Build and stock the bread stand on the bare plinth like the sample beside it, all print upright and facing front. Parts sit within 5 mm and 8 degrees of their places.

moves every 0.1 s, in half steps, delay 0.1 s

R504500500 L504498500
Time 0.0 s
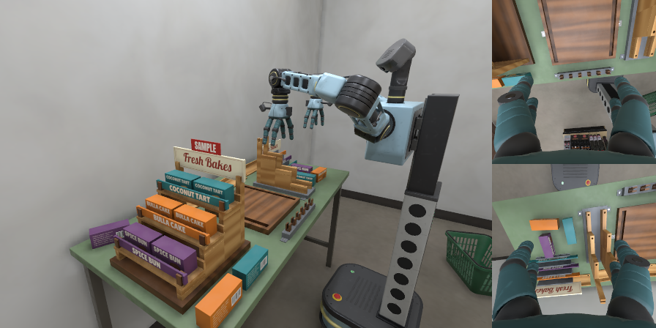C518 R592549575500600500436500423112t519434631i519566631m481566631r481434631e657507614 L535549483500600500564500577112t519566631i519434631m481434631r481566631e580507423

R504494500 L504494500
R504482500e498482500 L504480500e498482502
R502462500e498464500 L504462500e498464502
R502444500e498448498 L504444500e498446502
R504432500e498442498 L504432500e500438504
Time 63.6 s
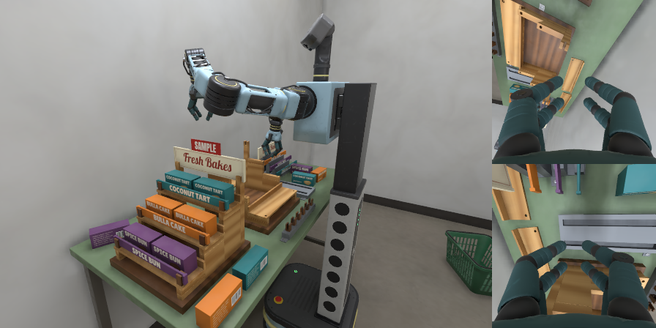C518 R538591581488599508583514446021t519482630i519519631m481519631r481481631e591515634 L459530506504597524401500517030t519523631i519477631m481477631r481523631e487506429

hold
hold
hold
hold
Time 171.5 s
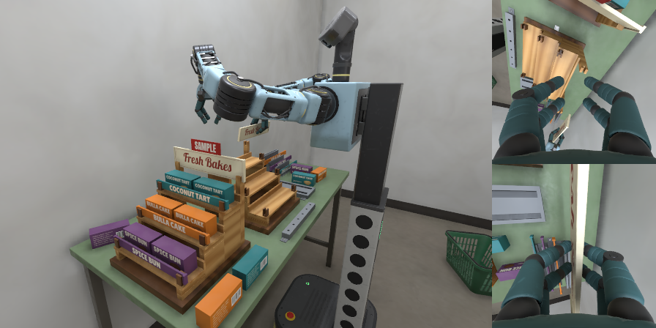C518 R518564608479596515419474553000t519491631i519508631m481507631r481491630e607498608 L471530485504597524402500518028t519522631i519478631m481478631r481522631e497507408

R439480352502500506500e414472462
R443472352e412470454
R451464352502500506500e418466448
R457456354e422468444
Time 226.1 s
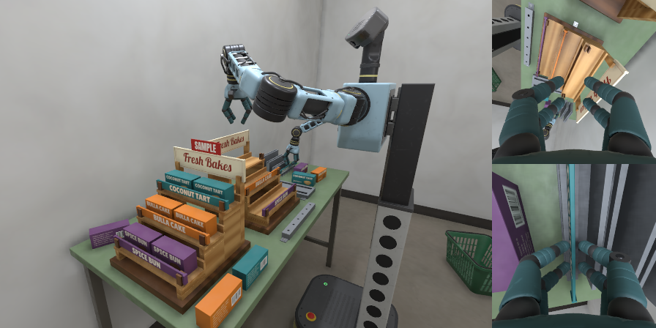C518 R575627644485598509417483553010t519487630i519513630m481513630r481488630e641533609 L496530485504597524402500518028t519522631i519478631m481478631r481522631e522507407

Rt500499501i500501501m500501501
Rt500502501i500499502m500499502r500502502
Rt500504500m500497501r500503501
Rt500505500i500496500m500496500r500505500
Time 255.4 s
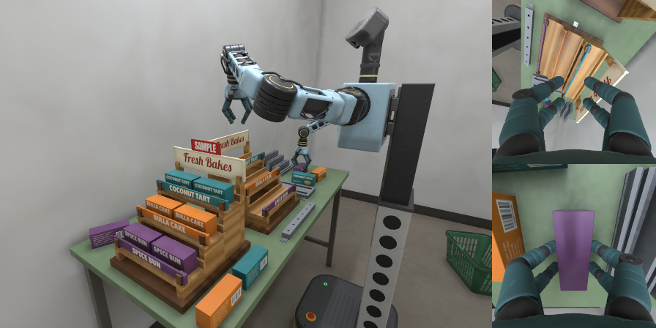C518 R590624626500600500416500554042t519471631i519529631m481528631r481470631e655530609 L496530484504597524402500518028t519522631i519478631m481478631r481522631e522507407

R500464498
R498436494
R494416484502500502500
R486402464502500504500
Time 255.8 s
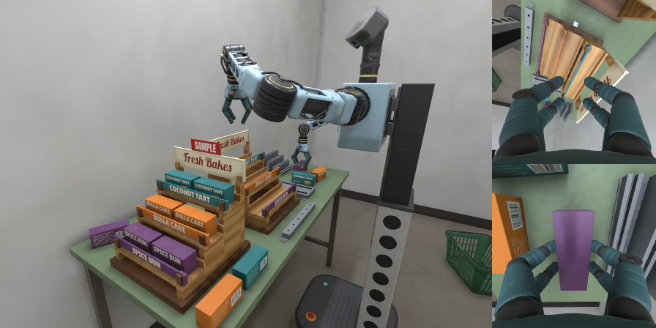C518 R590618625499600500416500554042t519471631i519529631m481528631r481470631e656529609 L496530485504597524402500518028t519522631i519478631m481478631r481522631e522507407

R476400438504500506500
R462412408504500506500e502480502
R451428384504500506500e480484506
R445450366e460500508
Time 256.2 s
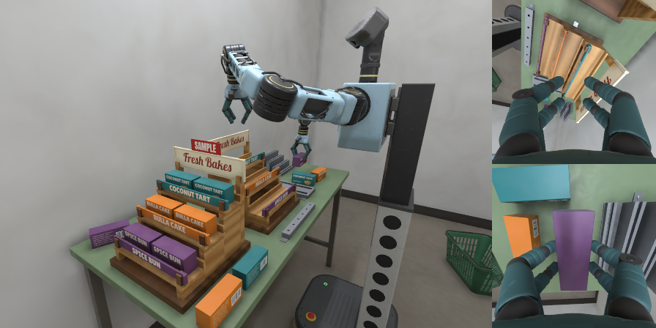C518 R584601613496600503416495554042t519471631i519529631m481528631r481470631e660524609 L496529484504597524402500518028t519522631i519478631m481478631r481522631e522507407

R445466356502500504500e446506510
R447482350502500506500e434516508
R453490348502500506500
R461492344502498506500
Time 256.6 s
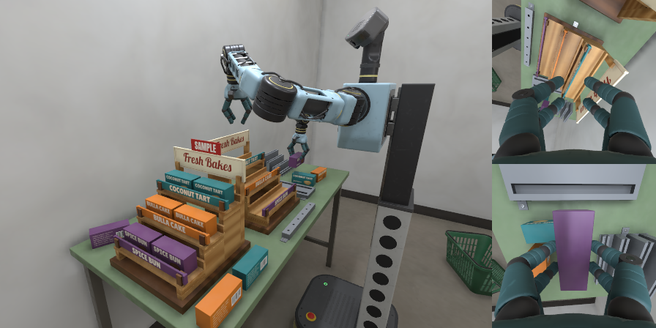C518 R575597589493600505416492553042t519471631i519529631m481528631r481470631e650525610 L496530484504597524402500518028t519522631i519478631m481478631r481522631e522507408

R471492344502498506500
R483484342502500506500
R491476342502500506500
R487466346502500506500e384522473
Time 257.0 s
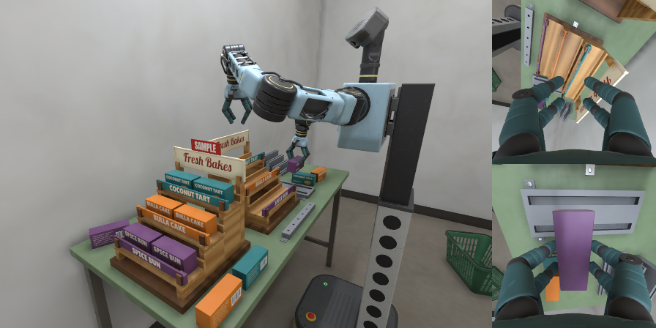C518 R571596567491599506416489553042t519471631i519529631m481528631r481470631e639529610 L496530484504597524402500518028t519522631i519478631m481478631r481522631e522507407

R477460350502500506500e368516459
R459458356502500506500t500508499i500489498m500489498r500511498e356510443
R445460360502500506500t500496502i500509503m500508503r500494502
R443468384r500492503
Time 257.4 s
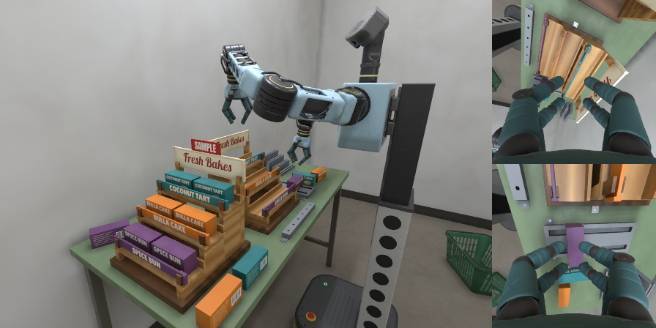C518 R565589540487599508417485553016t519481629i519514628m481514628r481484628e612533601 L496530484504597524402500518028t519522631i519478631m481478631r481522631e522507407

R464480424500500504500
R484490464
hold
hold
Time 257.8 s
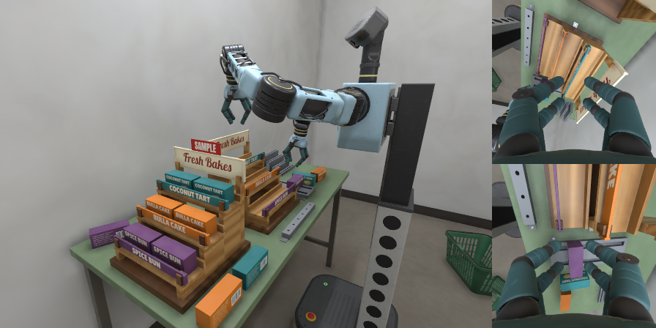C518 R560587530486599509417484553033t519475631i519525631m481524631r481475631e602534594 L496530484504597524402500518028t519522631i519478631m481478631r481522631e522507407

hold
hold
R506504510500490498500t500498500i500502500m500503500r500498500
R514508522502480496500t500488500i500512500m500513500r500488500
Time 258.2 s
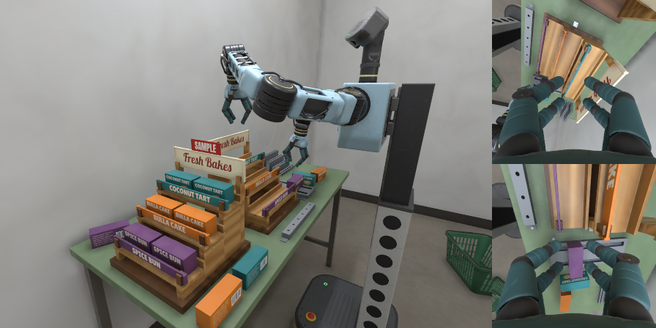C518 R560587531486599508417484553034t519475631i519525631m481524631r481475631e602534594 L496530484504597524402500518028t519522631i519478631m481478631r481522631e522507407

R524516544502464494500
R532522560504452492500m500510500
R538530578504438490500
R544534588504428490500
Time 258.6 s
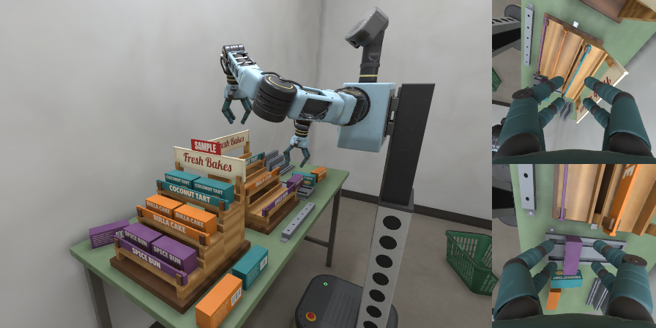C518 R563589537488599507407486534056t519464631i519536631m481536631r481464631e608533598 L496530484504597524402500518028t519522631i519478631m481478631r481522631e522507407

R546534594504422488500
R550536598504418488500
R550536600504418488500
R550536600502418488500e598474528
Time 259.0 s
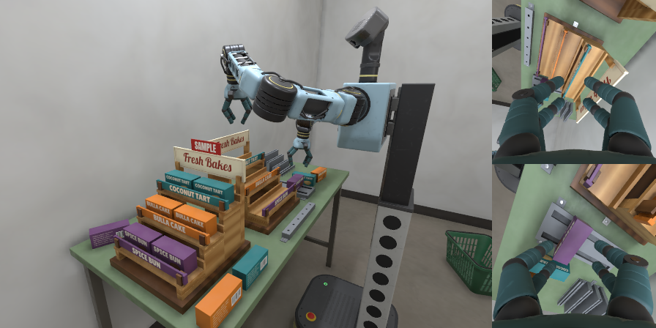C518 R572596555492600504401492486057t519463631i519537631m481537631r481463631e627529608 L496530484504597524402500518028t519522631i519478631m481478631r481522631e522507407

R550536600502418490500e594474520
R550536600500418490500
R550536598500418490500
R548536596500420492500
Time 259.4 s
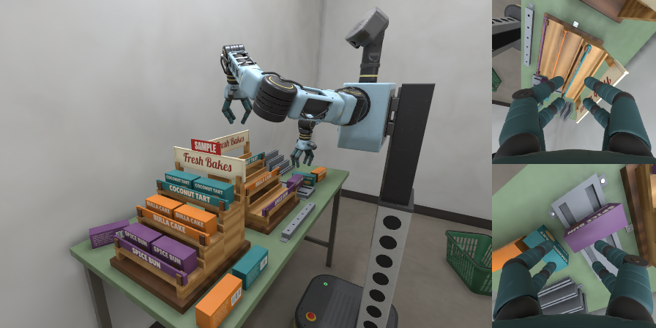C518 R578601569495600502415497448057t519463631i519537631m481537631r481463631e639526610 L496530484504597524402500518028t519522631i519478631m481478631r481522631e522507407

R544536586500428494500
R538534574500438494500
R528532552500454494500
R518528534500468496500
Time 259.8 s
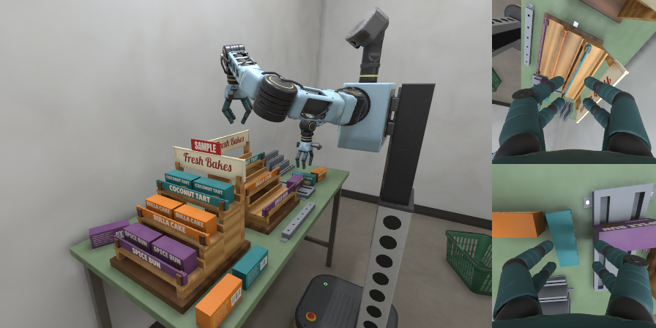C518 R586608584499600500443499418057t519463631i519537631m481537631r481463631e652525610 L496530484504597524402500518028t519522631i519478631m481478631r481522631e522507407

R510520518500482498500
hold
hold
R502500500
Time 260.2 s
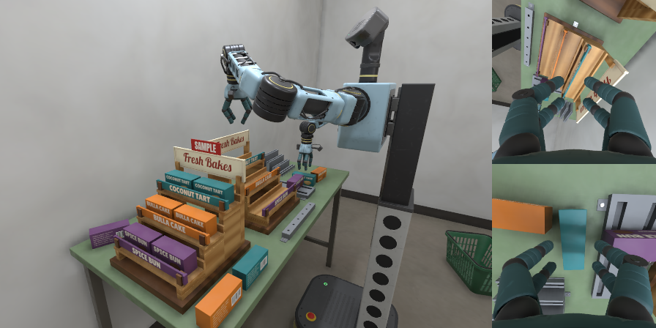C518 R587611586500600500450500413057t519463631i519537631m481537631r481463631e653525610 L496530484504597524402500518028t519522631i519478631m481478631r481522631e522507407

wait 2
R502514500
R500530500
R500550500
R502560500t500501500i500499500m500499500r500501500
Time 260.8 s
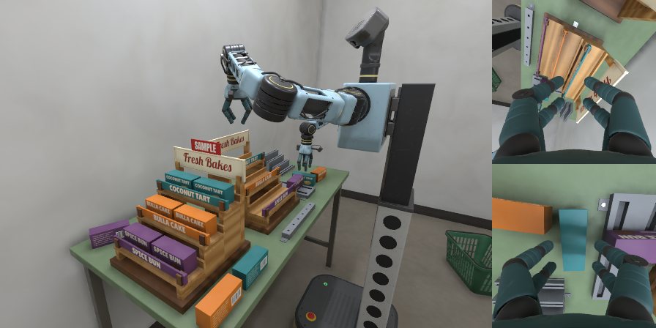C518 R587614586500600500450500413057t519463631i519537631m481537631r481463631e651526610 L496530484504597524402500518028t519522631i519478631m481478631r481522631e522507407

R502558500t500504500i500493500m500493500r500507500
R504548500t500501500i500499500m500499500r500501500e476514498
R502530500t500504499i500493499m500493499r500507499
Rt499500500i500501500m500501500r500499500
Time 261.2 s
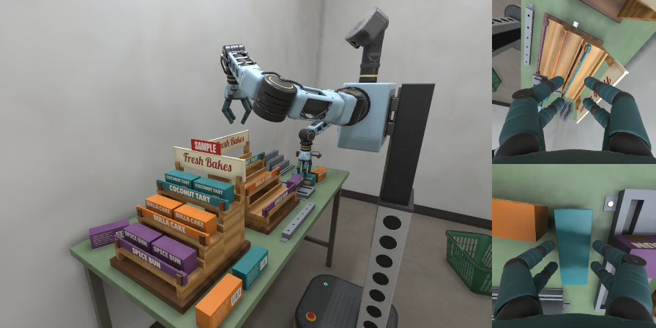C518 R587622586500600500450500413052t519466631i519533631m481534631r481467631e649529610 L496530484504597524402500518028t519522631i519478631m481478631r481522631e522507407

hold
Rt500505500i500496500m500495500r500505500
Rt500505500i500495500m500495500r500505500
hold
